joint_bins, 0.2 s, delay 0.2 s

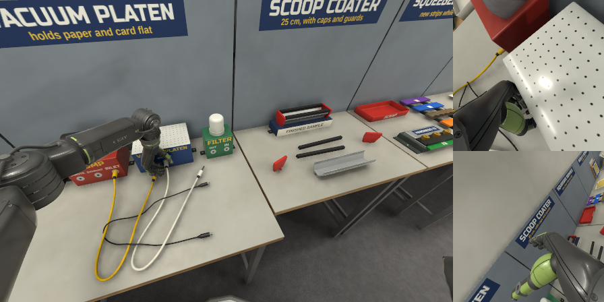R joints 111 52 -55 116 -128 92 -42, 498 -210 1430, 81 56 -19, 57 -82 -3, 96, tips 15 -12 123, 21 106 124, 4 106 125, -13 107 122, -28 104 102. L joints 82 22 -95 57 -98 84 -43, 609 166 867, 12 -49 -86, 16 -85 50, 27, tips 15 -26 125, 22 -67 125, 4 -67 125, -12 -68 121, -28 -69 109. Torso joints 428. Base. Camera 105 -11 1402, 71 -9 -69, -13 -99 0

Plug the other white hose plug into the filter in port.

128 128 128 128 128 128 128 255 128 128 128 128 128 128 128 128 128 128 128 128 128 128 128 132 138 128 146 129 132 135 68 128 128 128 128 128 128 128 128 128 128 128 128 128 128 128 128 128 128 128
